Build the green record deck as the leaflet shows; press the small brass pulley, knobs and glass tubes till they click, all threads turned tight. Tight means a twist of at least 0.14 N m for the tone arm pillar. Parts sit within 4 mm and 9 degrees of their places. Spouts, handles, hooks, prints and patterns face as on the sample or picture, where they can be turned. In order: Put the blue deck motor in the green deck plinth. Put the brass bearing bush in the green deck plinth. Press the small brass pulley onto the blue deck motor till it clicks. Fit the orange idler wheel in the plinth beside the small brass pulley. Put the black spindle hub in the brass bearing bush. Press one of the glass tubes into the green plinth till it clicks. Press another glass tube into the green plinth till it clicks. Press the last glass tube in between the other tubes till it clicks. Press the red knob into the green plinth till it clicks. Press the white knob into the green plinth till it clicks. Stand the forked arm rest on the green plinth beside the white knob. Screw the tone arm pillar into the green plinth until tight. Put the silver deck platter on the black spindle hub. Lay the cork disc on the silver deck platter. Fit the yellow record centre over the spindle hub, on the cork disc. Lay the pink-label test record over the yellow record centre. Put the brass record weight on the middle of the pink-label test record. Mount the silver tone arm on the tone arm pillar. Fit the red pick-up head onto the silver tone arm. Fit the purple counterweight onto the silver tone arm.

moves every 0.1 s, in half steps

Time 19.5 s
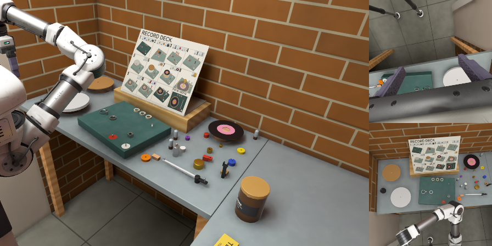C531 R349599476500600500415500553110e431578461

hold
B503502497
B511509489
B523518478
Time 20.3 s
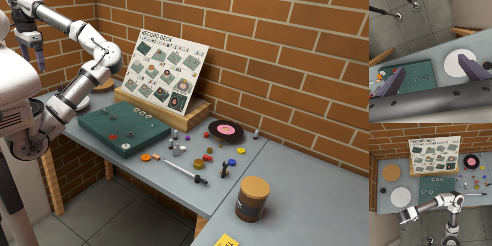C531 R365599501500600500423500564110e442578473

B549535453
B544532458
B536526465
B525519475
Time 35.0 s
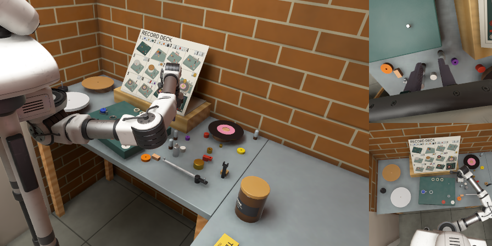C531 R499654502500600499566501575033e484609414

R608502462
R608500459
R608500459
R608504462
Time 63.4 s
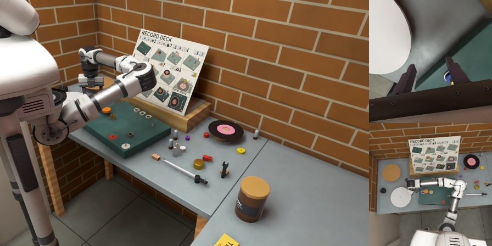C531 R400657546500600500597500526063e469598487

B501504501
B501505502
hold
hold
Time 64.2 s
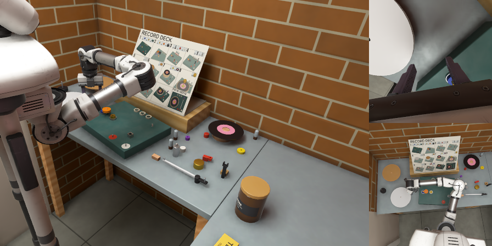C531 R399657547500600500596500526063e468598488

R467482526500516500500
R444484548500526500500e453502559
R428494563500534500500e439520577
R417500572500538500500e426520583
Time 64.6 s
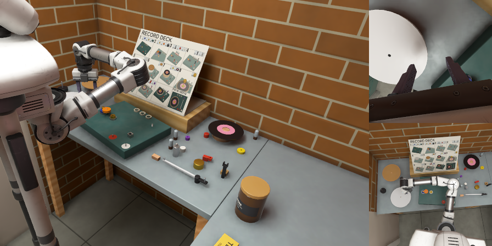C531 R389655556500600500599500510063e460598499

R415502574500540500500
R414500572500542500500
R414500572500542500500
R414500572501540502500
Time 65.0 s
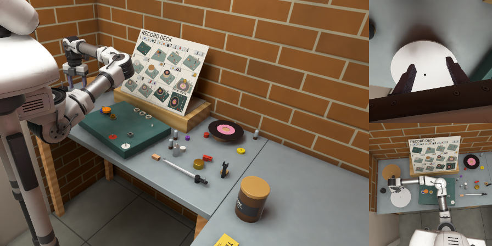C531 R372655571500600499598500481063e442599514

R415500574503540500500
R415500574503540500500
R414500575500540500500
R415500574500540500500
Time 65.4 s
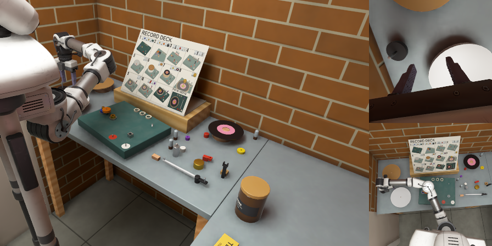C531 R354654586500600499589500455063e420601524

R419500571503538500500
R433500560503532500500
R448500544503524500500
R473500527502514499500
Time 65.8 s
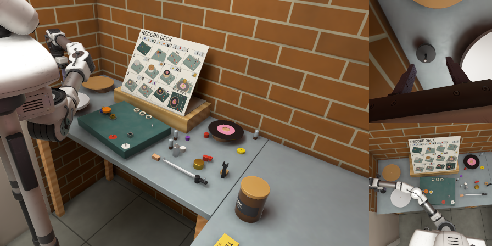C531 R340655598500600499577500436063e397605528

hold
hold
R502500499501500502500
R500500500
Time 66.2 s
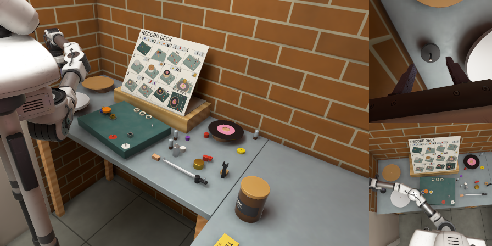C531 R339655599500600500575500434063e394605528

hold
R500504500
R500520500
R501536502
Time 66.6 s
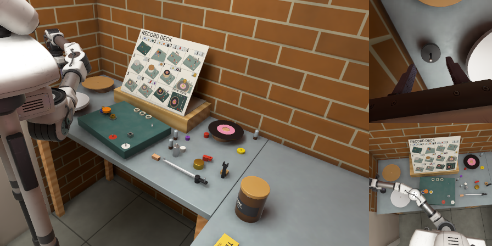C531 R339656599499600500575501434063e395606528

R501546502
R501546502
R500540500
R500534500
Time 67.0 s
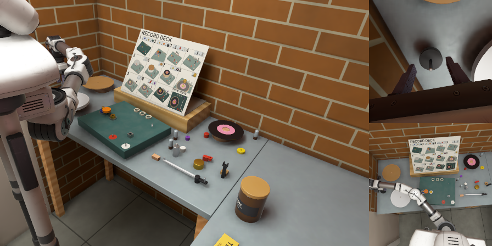C531 R339665599499600500575500434063e396610529

R500530500
R500528500
R500528500
R500528500
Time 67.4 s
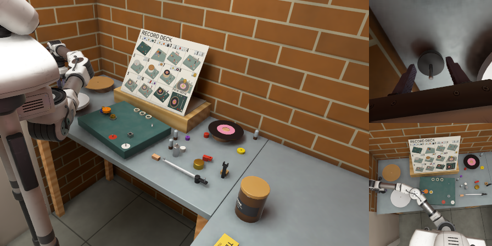C531 R339671599499600500575500434063e397612529

hold
R500506500
hold
R500500500500500500460
R500500500500500500460
R500500500500500500460
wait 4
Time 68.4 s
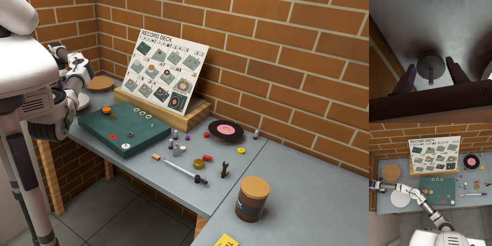C531 R339673599499600500575500434063e397614529

hold
hold
R500500500500500500490
R500500500500500500490
R500500500500500500490
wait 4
R500474500
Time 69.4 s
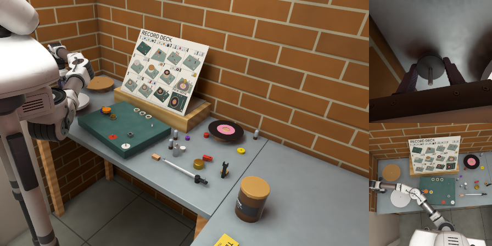C531 R339673599500600500575500434053e397614529

R502444499
R505412496500502500500
R512398490500504500500
R533402474500512500500
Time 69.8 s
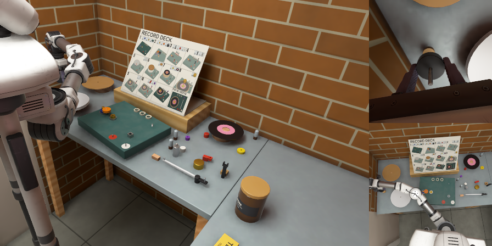C531 R341655598500600500574500432053e397606528

R555420453500518500500
R574450435498524501500
R585476426498528501500
R589494423497530500500
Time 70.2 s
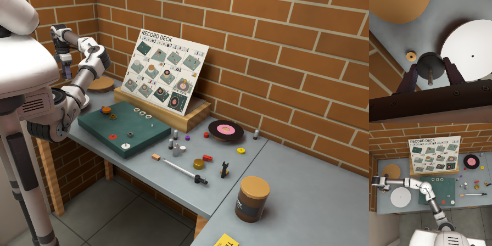C531 R356646585500600501561501421053e418596522

R589500423497530500500e620492457
R590502420498530501500e616506455
R591502421498530501500e611504446
R591502421497530500500e603510443
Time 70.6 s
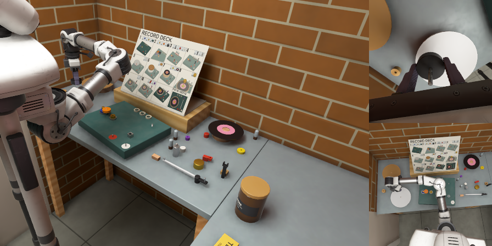C531 R374646569500600500543501410053e441594512

R589500423497530500500e597516439
R589502423498530501500
R589500423498530501500
R591500421497530500500
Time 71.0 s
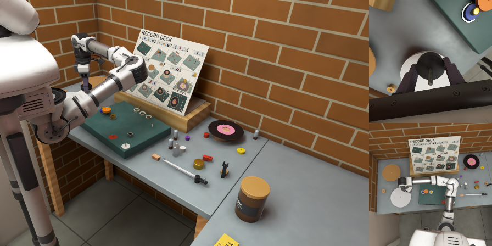C531 R392646553499600500523500403053e460595498

R589500423497530500500
R589502423500530500500e569502401
R591502421500530500500
R591500421498530501500
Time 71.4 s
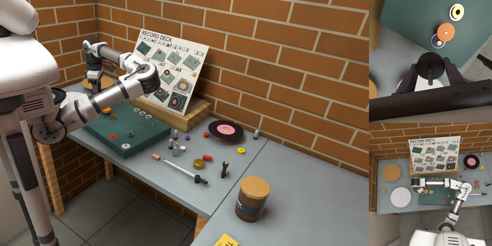C531 R410646537500600500502500400053e474595477

R589500423497530500500
R588508424497530500500
R581516429499528498500e533518391
R558532451500518500500
